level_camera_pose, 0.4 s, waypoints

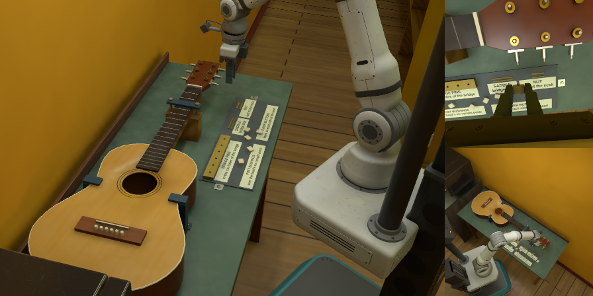R 66 807 1404, 0 100 0, 28 0 96, 19. Base. Camera 940, 3 61 79, 100 -5 0
R516702601500600500528500596019 B500500500

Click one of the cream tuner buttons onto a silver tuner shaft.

R513707602500600500525500597000
